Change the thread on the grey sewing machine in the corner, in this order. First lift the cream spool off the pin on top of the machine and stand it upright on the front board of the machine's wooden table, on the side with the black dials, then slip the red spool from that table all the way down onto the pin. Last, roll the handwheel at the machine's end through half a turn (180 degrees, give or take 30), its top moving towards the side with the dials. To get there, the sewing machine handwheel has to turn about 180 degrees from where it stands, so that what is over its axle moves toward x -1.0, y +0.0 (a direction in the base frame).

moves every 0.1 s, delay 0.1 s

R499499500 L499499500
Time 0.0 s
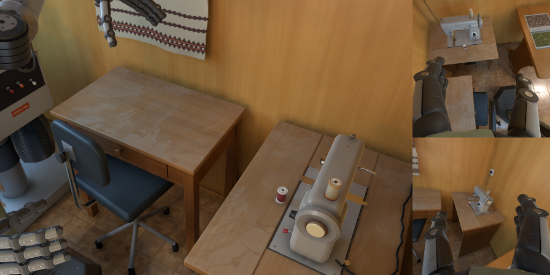C541 R439631343583509554554466423126t500425645i523574647m500574647r477574647e322672298 L461601465555574462436508423126t500576645i523426647m500426647r477426647e382586543

Li500498499r500498499
Li500490495r500490495
Li500486493r500486493
Li500480489r500480489
Li500484491r500484491
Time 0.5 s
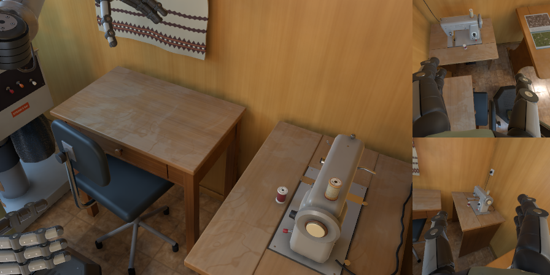C541 R439631343583509554554466423126t500425645i523574647m500574647r477574647e322672298 L461601465555574462436508423126t500576645i523416642m500426647r477416642e382586543

Li500487491r500487491
Li500491492r500491492
hold
hold
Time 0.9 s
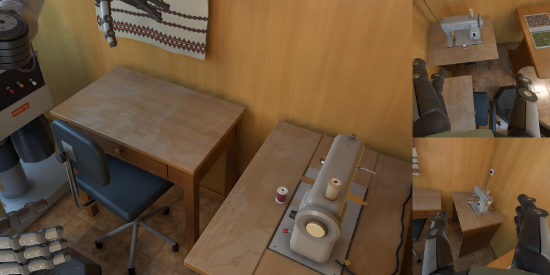C541 R439631343583509554554466423126t500425645i523574647m500574647r477574647e322672298 L461601465555574462436508423126t500576645i523400632m500426647r477400632e382586543

L502499498499500500500t500496500m500504500e498498500
L508499495497501500500t500493500m500507500e496495499
L516498492494501500500t500490500m500510500e505496498
L525498488491501501500t500489500m500510500e518501500
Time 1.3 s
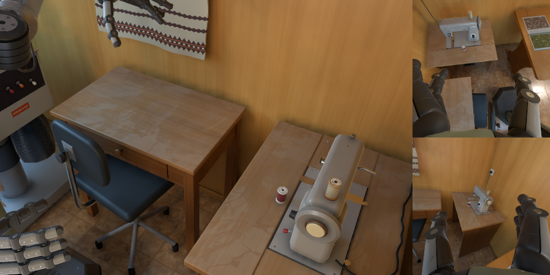C541 R439631343583509554554466423126t500425645i523574647m500574647r477574647e322672297 L464601463555573459436505423122t500571645i523398629m500431647r477398629e381585542

R499500500 L534500484489501502500t500490500m500511500e531505500
L541502482488501502500t500492500m500511500
L544505480489500502500t500494500m500511500
L544507479490499502500t500495500m500511500
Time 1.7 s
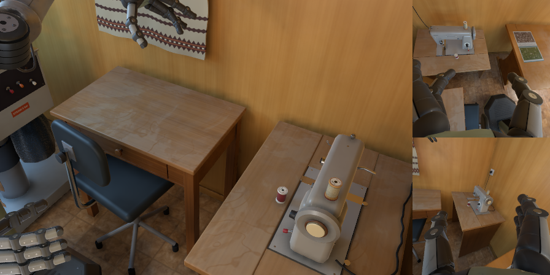C541 R439631343583509554554466423126t500425645i523574647m500574647r477574647e322672298 L480602456551567447435490425098t500560646i523398629m500445647r477398629e393587542

L543509479491499503500t500494499m500511500
L542512479492499503500t500493499m500511500
L542514478493498502500t500492499m500510500e549524484
L541516477495497502500t500491500m500505500e556536478
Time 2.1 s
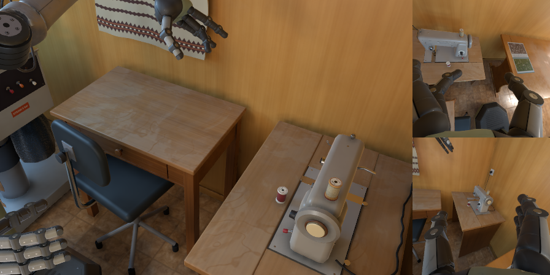C541 R439631343584509554554466423126t500425645i523574647m500574647r477574647e322672298 L501608445548562438437476426076t500552645i523398629m500459647r477398629e418594536

L540519476496497503500t500491500m500503500
L539521475497497503500t500491500
L537524474498497503500t500502500m500503500e541528469
L534524474499497502500t500495500i500501501m500515498r500501501e531515472
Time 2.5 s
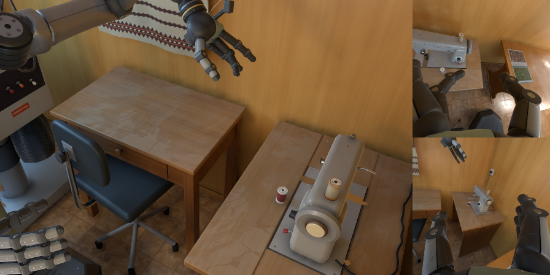C541 R439631343584509554554466423126t500425645i523574647m500574647r477574647e322672298 L517617435547562437441469426066t500544645i523398629m500461647r477398629e436608526

L534523475500496501500t500499500i500500501m500501500r500500501
L534526475502496501500t500496500
L533527475503496501500t500499500m500494501e524511469
L533528474503495501500t500496500m500496500e522506469
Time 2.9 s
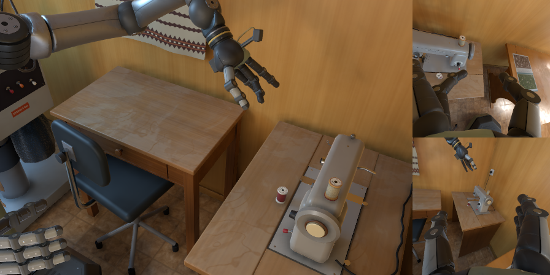C541 R439631343584509554554466423126t500425645i523574647m500574647r477574647e321672298 L532628425548564440445468423061t500543645i523397629m500465647r477397629e448615513

L533528476504495500500e520507468
L533528476505495499500e519507466
L533528477506495498500
L535526478507494496500
